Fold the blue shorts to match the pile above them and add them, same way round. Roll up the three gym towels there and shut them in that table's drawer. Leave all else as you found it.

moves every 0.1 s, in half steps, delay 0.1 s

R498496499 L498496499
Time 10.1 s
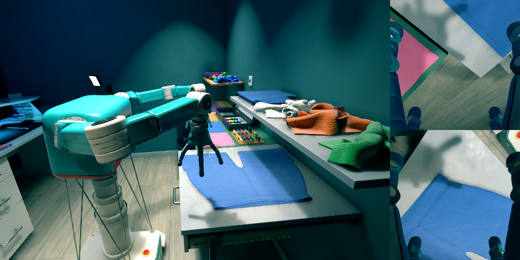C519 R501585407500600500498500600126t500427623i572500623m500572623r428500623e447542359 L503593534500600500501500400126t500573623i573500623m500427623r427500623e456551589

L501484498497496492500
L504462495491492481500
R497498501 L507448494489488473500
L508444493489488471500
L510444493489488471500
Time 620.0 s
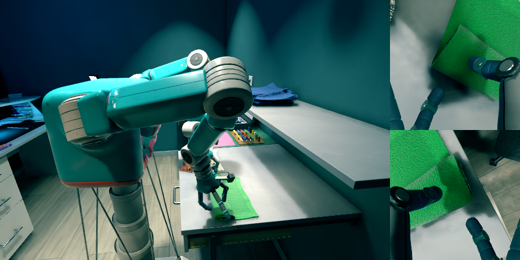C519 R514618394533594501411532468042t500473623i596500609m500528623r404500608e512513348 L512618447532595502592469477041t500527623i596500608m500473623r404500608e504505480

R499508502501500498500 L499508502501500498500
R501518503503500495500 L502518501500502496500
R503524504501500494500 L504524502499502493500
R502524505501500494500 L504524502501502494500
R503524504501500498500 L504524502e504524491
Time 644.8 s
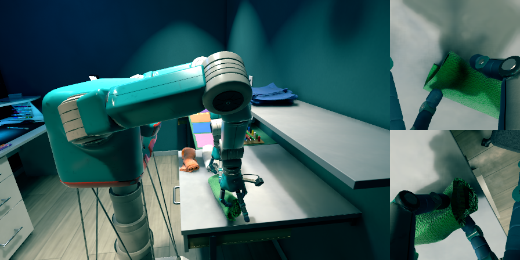C519 R529618394509600501406509468017t500483621i585500618m500514619r416500618e511510349 L526618448509600501597491478047t500530623i593500611m500470623r404500608e507510493

R499490502t500502500m500501501r495500497
R497496501t500501500i500500499m500501501r494500496
Ri502500498m500501501r494500495
Rt500500501i504500497m500502501r495500496
Ri506500497r495500496
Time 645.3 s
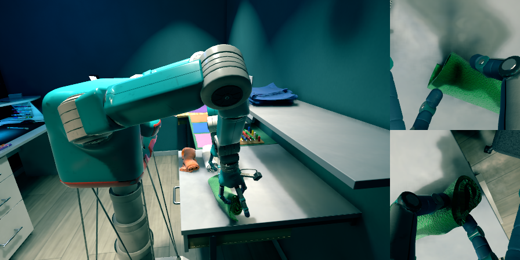C519 R529615394514599501406513468021t500483622i584500617m500518622r412500615e511508347 L526615447514599501597487478047t500530623i593500611m500470623r404500608e506506491

Ri506500497
Ri504500497r495500496
R498500499i503500498
R496510500499500506500i503500497r497500497
R494520499499500511500r497500497
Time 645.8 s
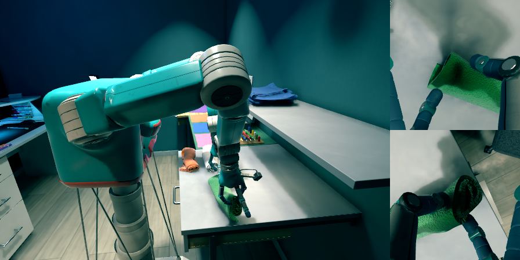C519 R529615394514599501406513468023t500483623i590500614m500519622r408500612e511508347 L526615447514599501597487478047t500530623i593500611m500470623r404500608e506506491

R494522499499500511500
R494522499499500513500
R494522499499500513500i504500496
R494520499499500511500
R496512500
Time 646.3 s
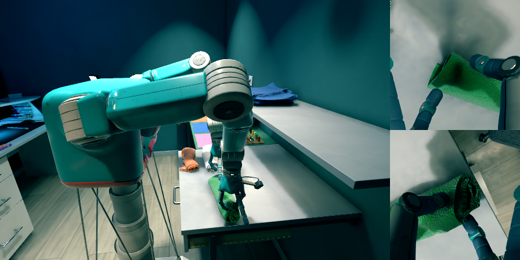C519 R527622394503600500405502468023t500483623i591500613m500519622r409500613e512515347 L526615447514599501597487478047t500530623i593500611m500470623r404500608e506506491

R497502501
hold
hold
R500498500i504500497
R502500501499500502500t500498500m500501501
R506500501500498504500t500492500m500507501
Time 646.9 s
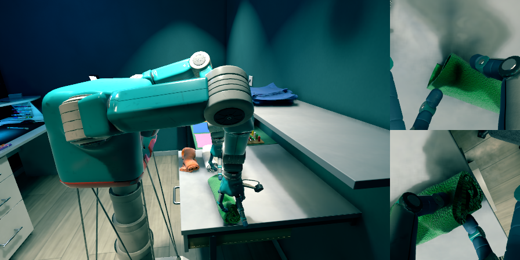C519 R527624394500600500405500468023t500483623i591500613m500519622r409500613e513517347 L526615447514599501597487478047t500530623i593500611m500470623r404500608e506506491

R509502500500498504500t500487500i503500497m500512501
R509502500500500504500t500487500i503500497m500511500
R508498502500500500500t500492500m500508500
R506496501500500496500i502500498
R507496499
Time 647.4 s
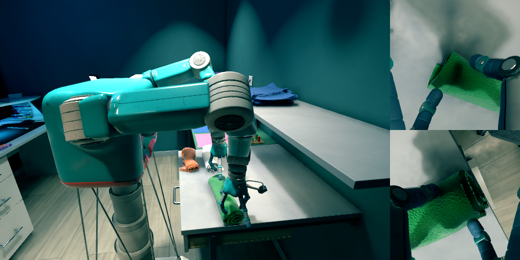C519 R530625394497600500406497467049t500468623i594500611m500531623r409500613e513520347 L526615447514599501597487478047t500530623i593500611m500470623r404500608e506506491

R507496499500500496500
R504496500i502500498
hold
hold
R499478502i502500498e497482501 L498490499
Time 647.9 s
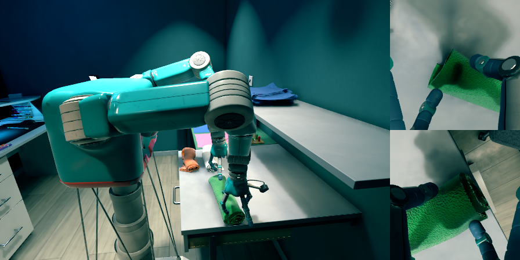C519 R531624394500600500405500467052t500467623i592500612m500533623r409500613e513519347 L526615447514599501597487478047t500530623i593500611m500470623r404500608e506506491

R499458502e494466495 L498482499
R498450499i504500496e492464489 L498478499
R496452498501502498500 L497478505
R492452498502506490500 L493470530500498496500
R487450500502508481500 L486460558499496493500
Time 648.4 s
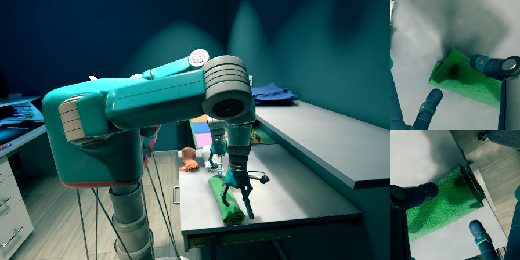C519 R531615394501600500405501468052t500467623i592500612m500533623r409500613e511512345 L526612448514599501597487478047t500530623i593500611m500470623r404500608e505504493

R482448500501510478500 L480456570498494490500e480458570
R481450502502512477500 L480458575498494490500e479470587
R483460503502512477500 L483466585497492492500e476486604
R484470506504514478500 L482472595499492493500e468500620
R483476508504514478500 L479476601500492491500e457518634
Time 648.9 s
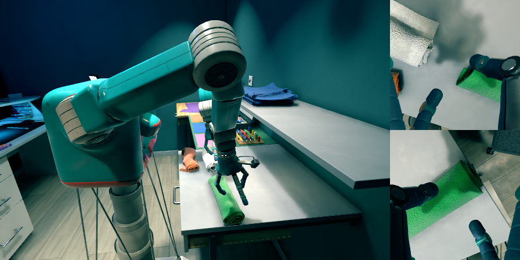C519 R528603394521598501405521477052t500467623i592500612m500533623r409500613e507498346 L523601467522598500596478483047t500530623i593500611m500470623r404500608e500494513

R483478508503512479500e494484513 L482476595498492490500e447518623
R489484506503508488500e498490510 L488484558498494495500e462508568
hold
hold
hold
